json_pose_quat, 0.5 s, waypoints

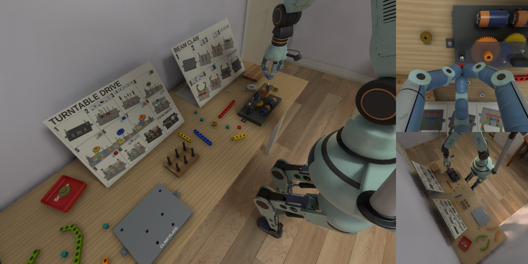R 337 -209 848, 1 0 -100, 53 85 0, 4, tips 0 -9 145, 9 4 146, -10 5 145. Base. Camera 108 572 1355, 44 -48 -76, -79 -62 -6
{"arm": {"position": [0.337, -0.209, 0.848], "rotation": [0.004, 0.278, 0.961, 0.001], "gripper": 0.004, "thumb": [0.000, -0.009, 0.145], "index": [0.009, 0.004, 0.146], "middle": [-0.010, 0.005, 0.145]}, "base": [0.000, 0.000, 0.000]}

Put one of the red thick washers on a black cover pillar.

{"arm": {"position": [0.333, -0.208, 0.830], "rotation": [0.003, 0.278, 0.961, 0.002], "gripper": 0.000, "thumb": [0.000, 0.001, 0.140], "index": [-0.006, -0.004, 0.137], "middle": [0.004, -0.002, 0.137]}}
